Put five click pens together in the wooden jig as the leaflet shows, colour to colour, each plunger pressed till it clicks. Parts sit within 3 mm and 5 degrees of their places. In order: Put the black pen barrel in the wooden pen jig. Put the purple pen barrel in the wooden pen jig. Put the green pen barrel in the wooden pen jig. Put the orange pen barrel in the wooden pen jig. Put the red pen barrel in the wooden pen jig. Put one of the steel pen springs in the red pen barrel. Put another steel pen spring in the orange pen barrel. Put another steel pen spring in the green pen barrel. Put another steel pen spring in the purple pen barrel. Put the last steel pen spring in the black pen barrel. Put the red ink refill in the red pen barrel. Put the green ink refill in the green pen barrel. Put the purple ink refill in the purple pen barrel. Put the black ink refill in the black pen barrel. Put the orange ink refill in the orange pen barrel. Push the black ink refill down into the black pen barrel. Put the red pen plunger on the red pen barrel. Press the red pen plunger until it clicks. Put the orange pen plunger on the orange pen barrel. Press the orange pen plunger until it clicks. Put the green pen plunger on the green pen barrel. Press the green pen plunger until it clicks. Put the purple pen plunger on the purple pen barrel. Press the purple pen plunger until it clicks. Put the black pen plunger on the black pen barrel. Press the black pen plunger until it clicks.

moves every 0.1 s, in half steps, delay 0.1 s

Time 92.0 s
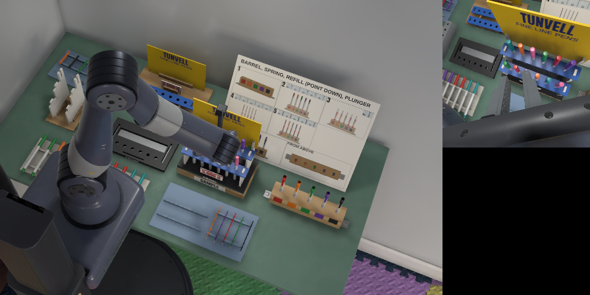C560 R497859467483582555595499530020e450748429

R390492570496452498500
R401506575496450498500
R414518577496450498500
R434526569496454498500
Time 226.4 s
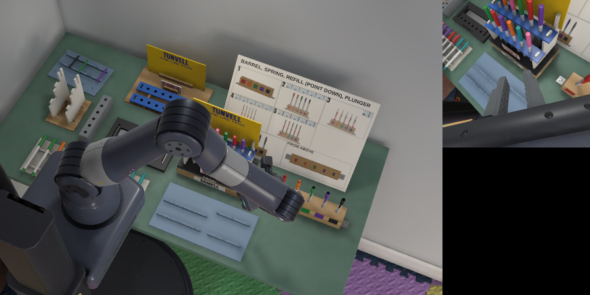C560 R523871440461577551579499562024e487767418

R422490537480422479500
R422492546485420479500
R423494550489418479500
R423496557494416478500
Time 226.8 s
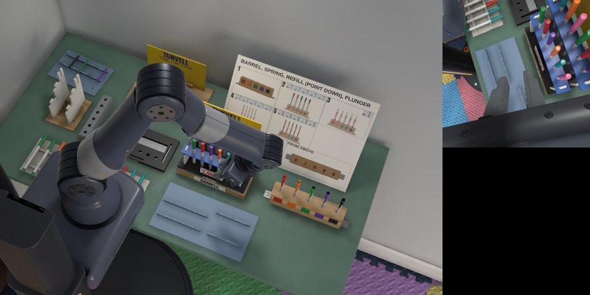C560 R507870449456589515530499595024e475758433

R421496563496414479500
R424498568500414481500
R429498567504418483500
R443498556504434488500
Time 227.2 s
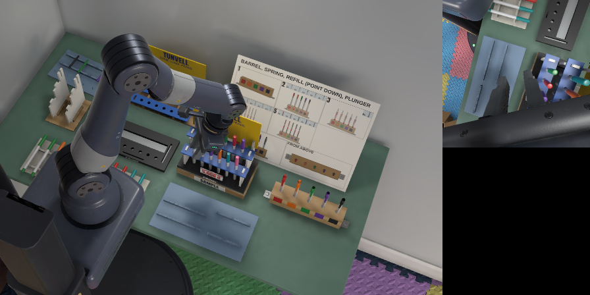C560 R490870463469594489467500594024e459752443

R454500547505448492500
R454502552506446494500
R443502564507432493500
R432504577511418491500
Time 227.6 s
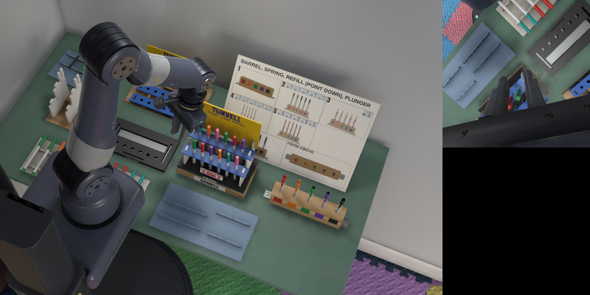C560 R479870475482597481428501570024e450750447

R425508584512410493500
R423512588514408496500
R423514588513408499500
R421518589513406502500
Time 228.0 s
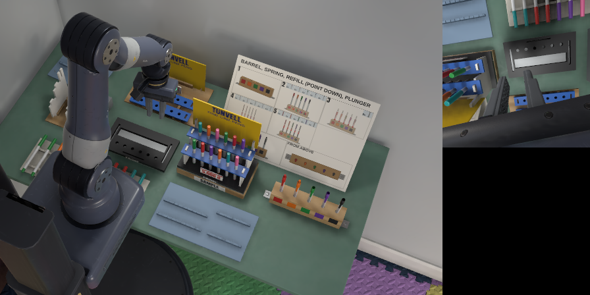C560 R462873494500599484400501507024e441750454

R421520589512404504500
R419526593510402505500
R419530590509404506500
R420534587507404507500
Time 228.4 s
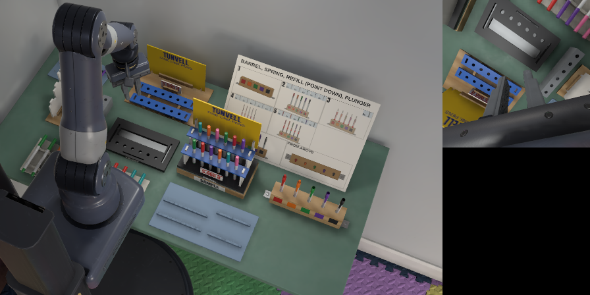C560 R445878513506600493421500439024e434754465

R420540587507402507500
R422546583504402507500
R422550583503402508500
R421556582501402506500
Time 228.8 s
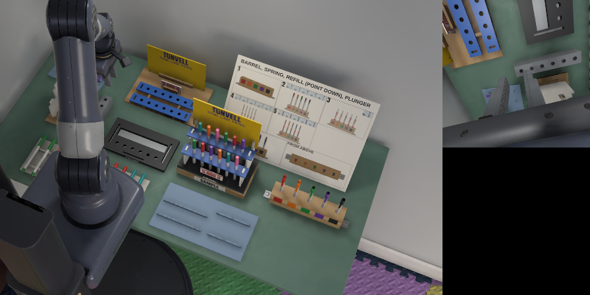C560 R427887531504600499483499401024e427763480

R423560581500400504500
R425560580499402503500
R426560578500402504500
R429560575500406504500
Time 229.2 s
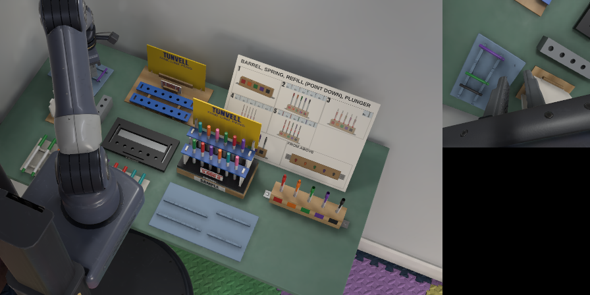C560 R410900549502600500555499416024e418777495

R434554569499414503500
R452540551501436502500
R472526531501460502500
R490512514501482502500
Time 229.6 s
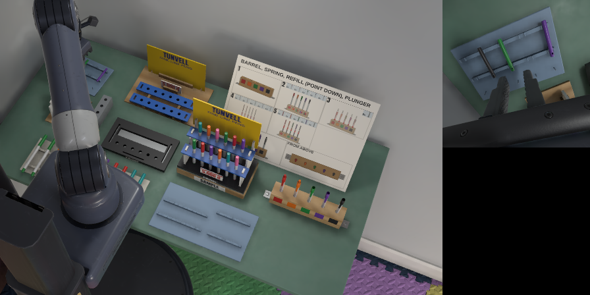C560 R399910560501600500588499453024e411790503

R500502504501496502500
hold
hold
hold
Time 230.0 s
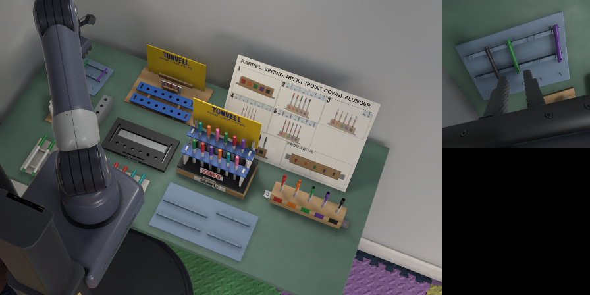C560 R398910561500600500589500455024e411791504

R501498497500500500500
hold
R505504504500500500493
R512516516
R516530523
R515540521
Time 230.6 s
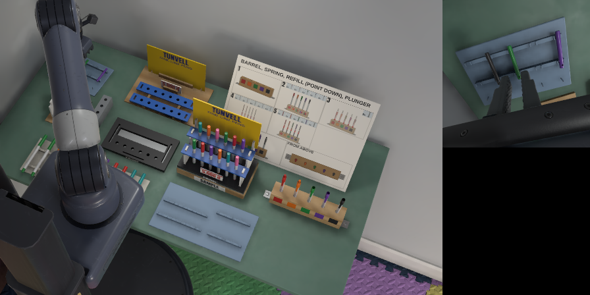C560 R400914564500600500589500455017e412795506

R510538513
R506532506
R503522501
R501512497
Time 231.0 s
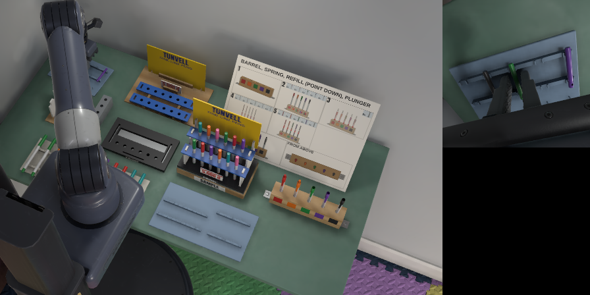C560 R402921566500600499589499455017e413801509

hold
hold
R501500497500500500483
hold
hold
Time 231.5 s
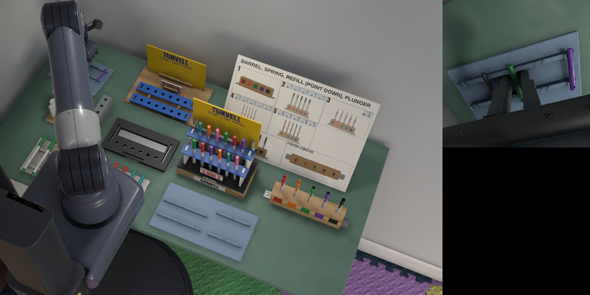C560 R402921566500600500589500455009e413802509

hold
hold
hold
R501482497
R504460495500504500500
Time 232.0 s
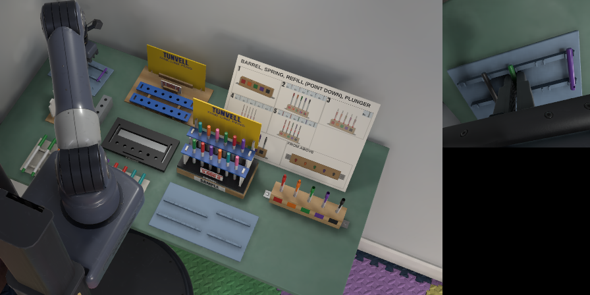C560 R402921566500600500589500455005e413801509

R512444488502520499500
R524438478502540499500
R537430465502568499500
R550424455502588499500
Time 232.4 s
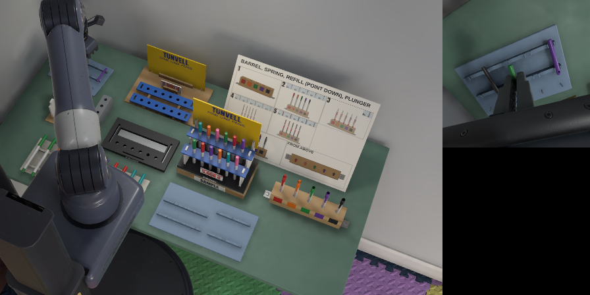C560 R405909563501600501577500436005e416788503

R554420450502596499500
R556418449499600498500
R556420449498598497500
R557418448498600497500
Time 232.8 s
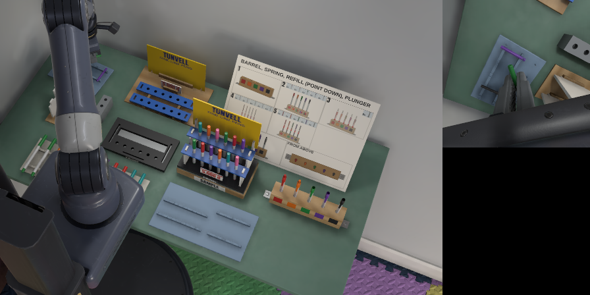C560 R417892553502600501515500401005e423773491

R556422446498600497500
R558424445498600497500
R560428442498600497500
R564432437495600496500
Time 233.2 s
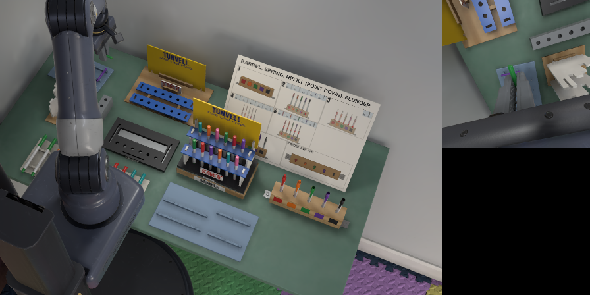C560 R431874540504600497436500423005e429761477

R563438435492598495500
R564442432492598495500
R568446427491598496500
R570452424487598498500
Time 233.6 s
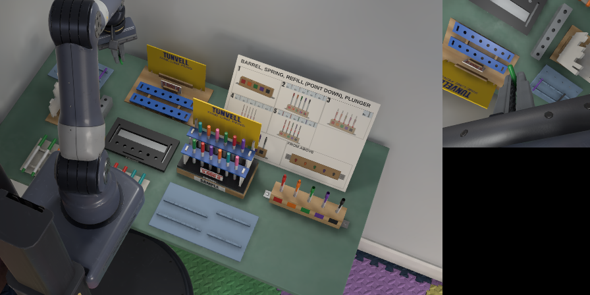C560 R444861525502599490401500486005e434754464

R572458423487598501500
R569462422488594503500
R572466418487596506500
R572470418486594508500
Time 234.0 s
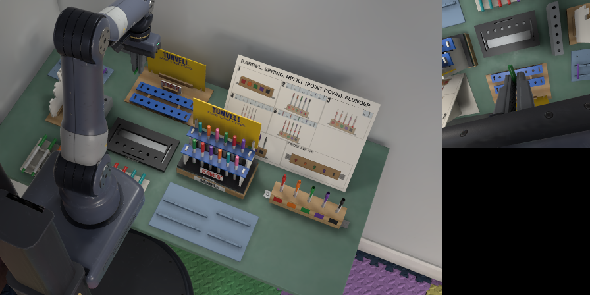C560 R458854510491598484412500548005e440750453

R571474421488588512500
R569480425491582512500
R555486440492566510500
R545490451495552508500
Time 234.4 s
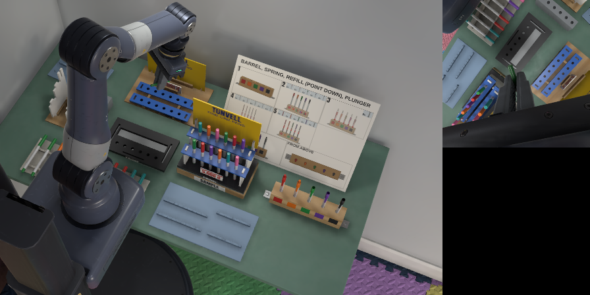C560 R472849494472595489460499591005e444749445

R548492449497556511500
R563492438498570515500
R573494431500576519500
R579498430504580521500
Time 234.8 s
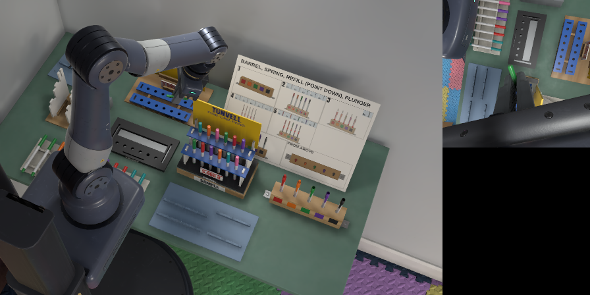C560 R484847482460592503506500600005e450749440

R583502432506582522500
R586506437511580521500
R589512443516576523500
R591516449521574522500
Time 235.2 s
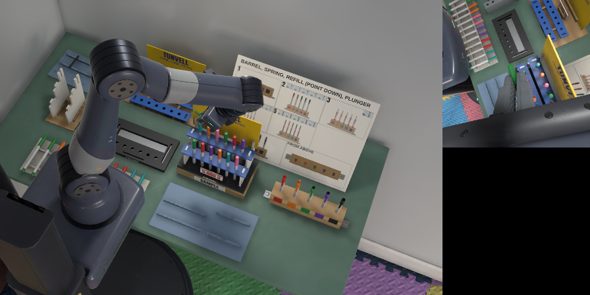C560 R503848468456583535562499578005e463752432

R591522453524570520500
R593528457529566517500
R593534464533560512500
R596540469537556510500
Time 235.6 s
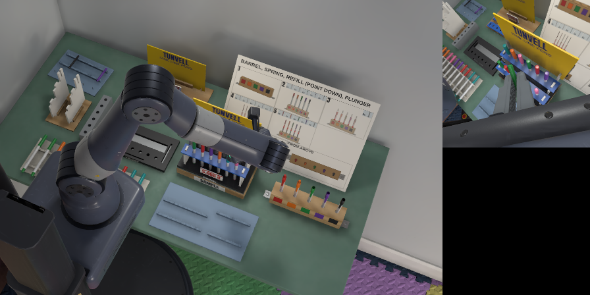C560 R526854457475563573595500532005e478760421

R597548475540552508500
R598552480544548506500
R593552483544544499500
R593554483545544496500
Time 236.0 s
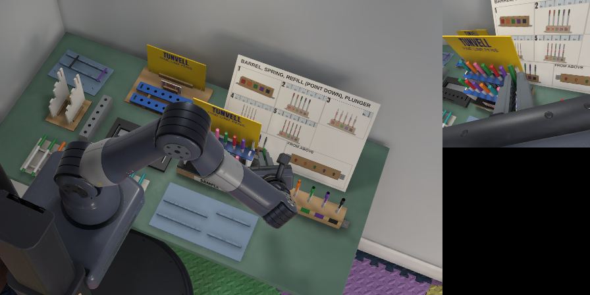C560 R544863452499539592600501501005e496776410

R593554480543544494500
R589552480541542491500
R570540485533534489500
R550530490523524491500
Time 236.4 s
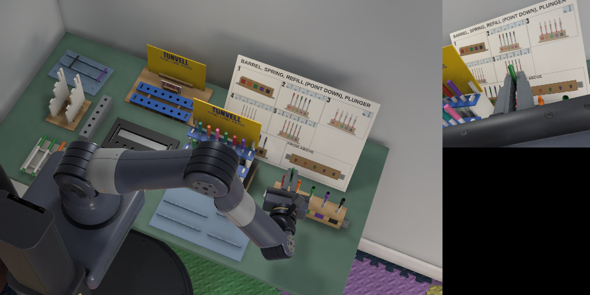C560 R564874447530508595595501470005e508798403

R527516498510514494500
hold
hold
hold
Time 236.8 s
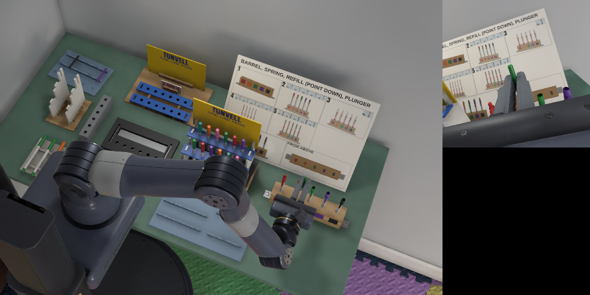C560 R570877446539500592592500461005e510802403

hold
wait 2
R515500505
R532502506502498499500
R536504506
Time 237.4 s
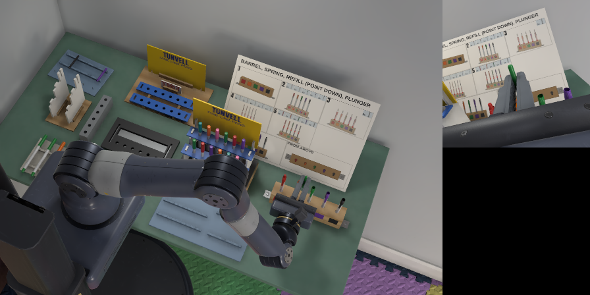C560 R572877446538500592592500462005e511804404

R534506505
R521512503500502500500
R506516501
R498510501
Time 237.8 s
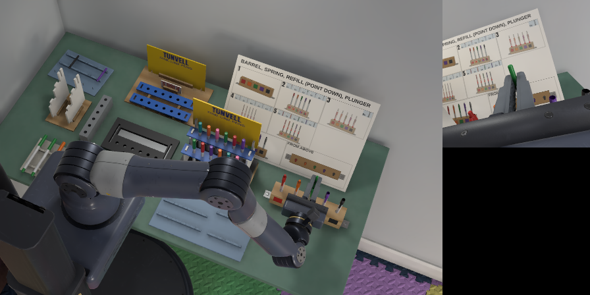C560 R578879447538500593593500462005e513808404

hold
hold
hold
R497510499
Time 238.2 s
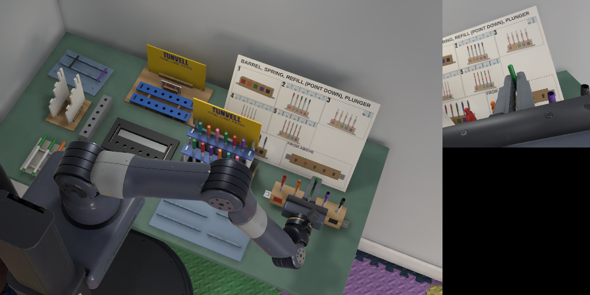C560 R578880447538500592592500462005e513809404

R497520499
R497520499
R498512501498500501510
R498506501498500501507
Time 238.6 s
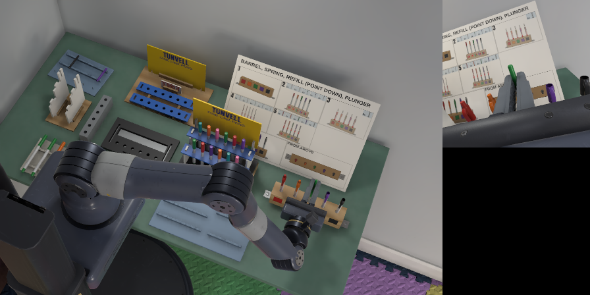C560 R578884447538500593593500462009e514812404

hold
hold
R498496501
R498486501
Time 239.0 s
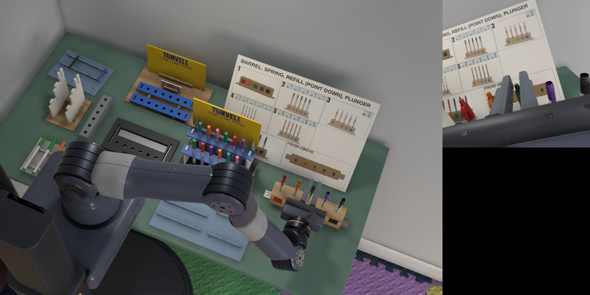C560 R578884447538500593593500462012e514812404

R498476501
R497482499
R497492499
hold
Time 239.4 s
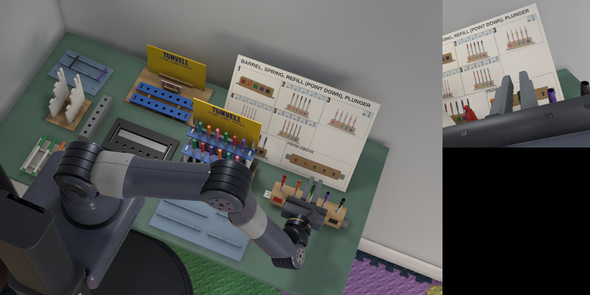C560 R578881447538500593593500462012e513809404

hold
R498500501500500500487
hold
hold
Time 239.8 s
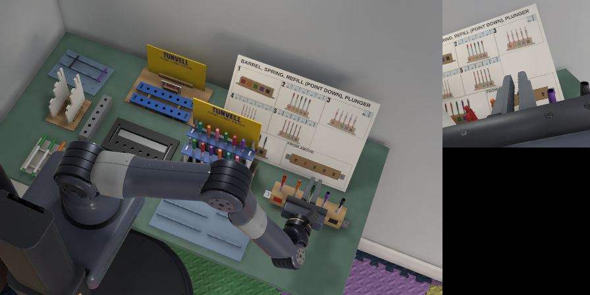C560 R578881447538500593593500462000e513809404

hold
R498500501
R498506501
R498510501
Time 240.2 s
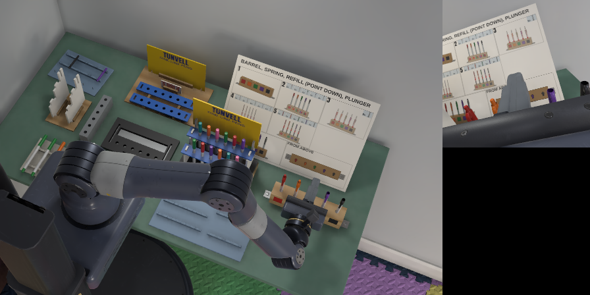C560 R578882447538500593593500462000e513810404

R498510501
R498510501
R498508501500500500500
hold
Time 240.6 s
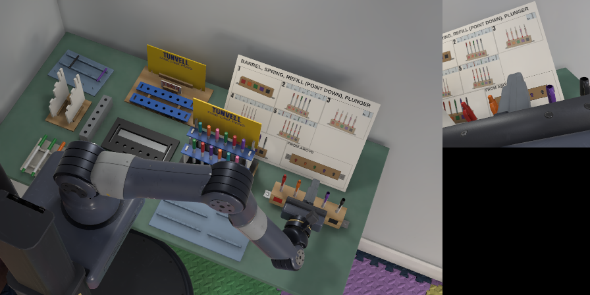C560 R578883447538500593593500462000e514811404

hold
R498498501
R496492498
R490488480
R482488464496498500524
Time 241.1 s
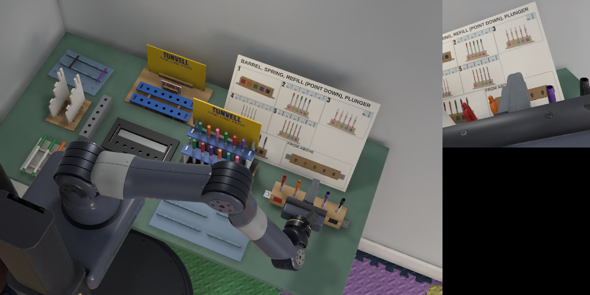C560 R577882446538500593593500462000e513810403

R473492460484490505500
R466496464469480510500
R466502472456472513500
R467504481449468513500
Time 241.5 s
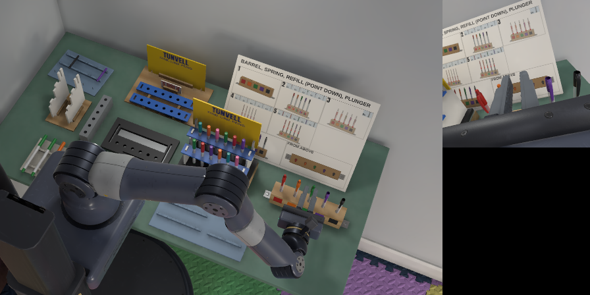C560 R572881438528517594596500471023e509801399

R462504488450464510500
R455502492452460506500
R442500501453454501500
R429494506458448497500
